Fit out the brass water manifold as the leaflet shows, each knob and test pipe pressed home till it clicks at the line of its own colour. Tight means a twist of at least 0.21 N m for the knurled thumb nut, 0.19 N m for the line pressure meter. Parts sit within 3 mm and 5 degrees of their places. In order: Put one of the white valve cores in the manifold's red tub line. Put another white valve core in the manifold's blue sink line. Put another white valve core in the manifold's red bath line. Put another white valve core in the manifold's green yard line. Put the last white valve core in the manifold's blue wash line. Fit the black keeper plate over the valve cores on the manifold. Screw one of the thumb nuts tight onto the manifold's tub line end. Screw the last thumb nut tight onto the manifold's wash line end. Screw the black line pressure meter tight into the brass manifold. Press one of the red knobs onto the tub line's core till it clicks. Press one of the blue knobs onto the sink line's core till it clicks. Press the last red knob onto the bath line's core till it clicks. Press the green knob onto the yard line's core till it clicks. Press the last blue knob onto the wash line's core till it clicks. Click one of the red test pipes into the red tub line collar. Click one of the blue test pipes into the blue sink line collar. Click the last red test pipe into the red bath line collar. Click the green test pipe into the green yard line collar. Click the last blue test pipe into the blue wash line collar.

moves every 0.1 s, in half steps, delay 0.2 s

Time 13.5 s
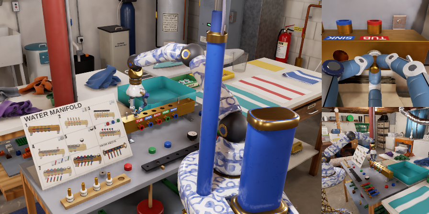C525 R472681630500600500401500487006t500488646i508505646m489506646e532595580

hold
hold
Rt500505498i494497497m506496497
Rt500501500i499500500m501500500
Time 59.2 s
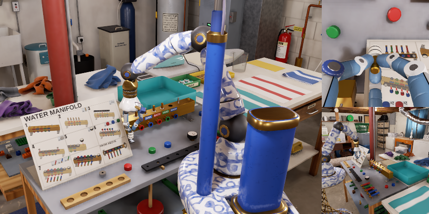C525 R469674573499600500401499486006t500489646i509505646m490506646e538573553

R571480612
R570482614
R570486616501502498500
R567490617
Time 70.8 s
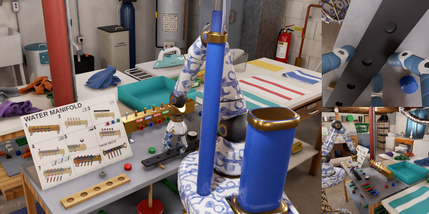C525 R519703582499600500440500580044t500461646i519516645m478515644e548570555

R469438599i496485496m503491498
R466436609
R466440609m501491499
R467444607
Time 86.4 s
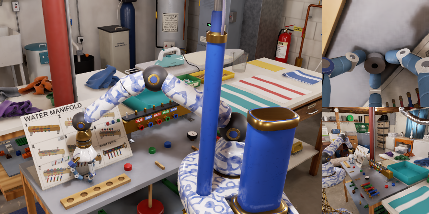C525 R426711536500600500438500578031t500476647i521512647m480511647e495605538

Rt500505498i495497498m505497498
Rt500510495i489494494m512493493
R501498498t500511495i488493494m513492493
R503482499i489493494
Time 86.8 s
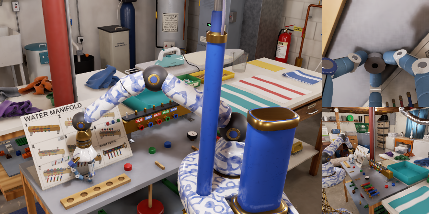C525 R426711536500600500438500578025t500479647i518510647m483510647e495605538

R508466503498502499500m511492494
R529456514498512499500
R552452526500522500500
R574448543500534500500t500511495i489493494m512492493e559428519
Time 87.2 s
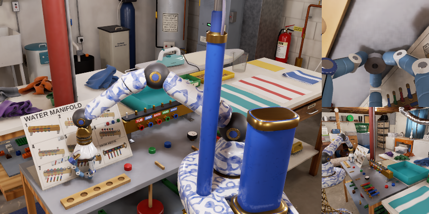C525 R428706537500600500439500579023t500480647i517510646m484510646e497603538

R586444558501546498500t500512494i487492493m514491492e568428520
R591446573499556497500t500513494i486491492m515490492
R591448585499562497500t500514494i485491492
R590452593499568497500m515489491
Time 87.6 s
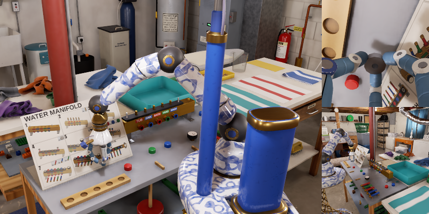C525 R443696547499600500463499593023t500480646i517510646m484510646e509588541

R589456598499572497500
R584460602499572497500
R581460607501574498500
R573462611501574498500
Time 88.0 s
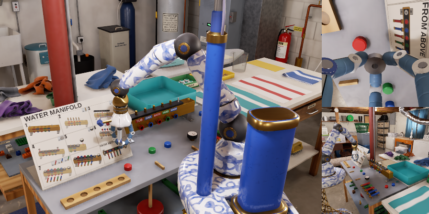C525 R462686566500600500512500599022t500480647i517510646m484510646e524577544

R567462614499572497500
R555464618499570497500
R541466621501566498500
R511470619501560498500
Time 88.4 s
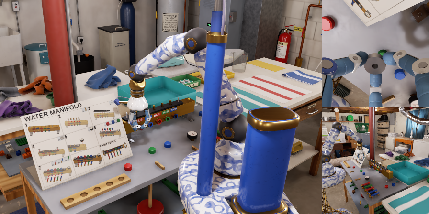C525 R476679587500600499555501583022t500480647i517510646m484510646e533573547

R479474610501552498500
R446482587501542498500
R429490562503532499500
R427496539503520499500
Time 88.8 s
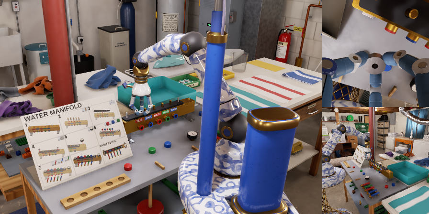C525 R478672614500600499588500548022t500480647i517510646m484510646e529578556

R434500524502510501500
R451506514
R470512507
R486508500502500501500
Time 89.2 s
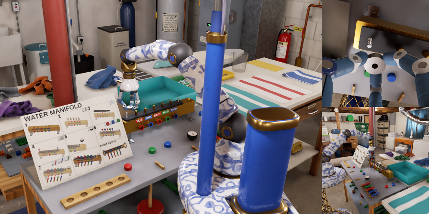C525 R465671621501600499593499536022t500480647i517510646m484510646e519591563

Ri486490492m514488492
hold
R500500500
hold
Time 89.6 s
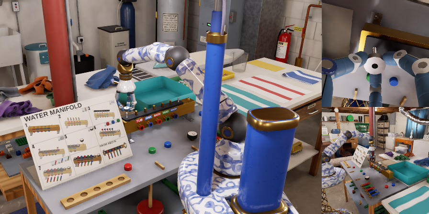C525 R461672622501600500593500535023t500480647i517510646m484509646e516594565

R500504500
R500506500
R500510500
R498510499
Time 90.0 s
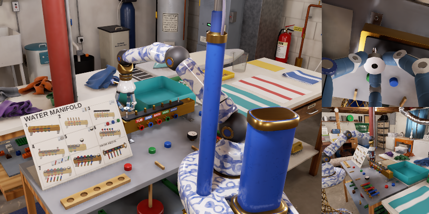C525 R461673622501600500593500536023t500480647i517510646m484509646e516594565

R501510498
R501510498
R500510500
R500512500
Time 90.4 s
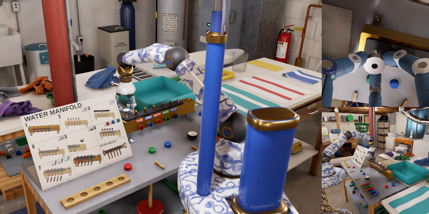C525 R461675622501600500593500536023t500480647i517510646m484509646e516595565

R500512500
R500512500
R500510500
R500510500
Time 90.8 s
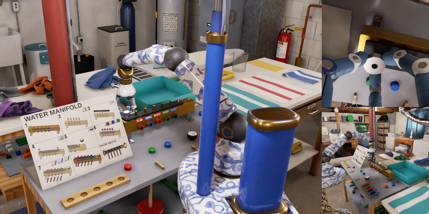C525 R461678622500600500593500536023t500480647i516510646m483509646e516595565

R500508500
R500508500
R500506500
R500506500
